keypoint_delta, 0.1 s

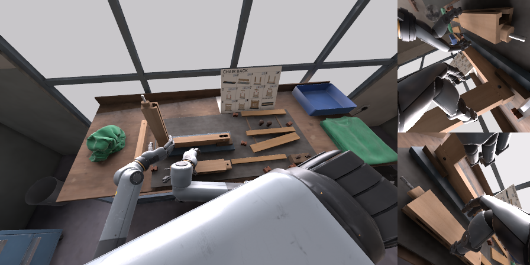R -22 652 260, 34 94 4, -11 0 99, 80, tips 17 -2 123, 28 95 125, 6 95 125, -17 95 121. L -187 573 334, -13 32 94, -99 -2 -13, 80, tips 17 1 123, 28 -94 125, 6 -95 125, -17 -95 121. Base. Head -24 55. Camera 742, 0 82 57, 100 0 0

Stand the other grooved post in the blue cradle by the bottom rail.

R501507500499499505500499496i500500500m500500500r500499500 L500500500496500499505500501t500500500i500500500m500500500r500500500 B500500500
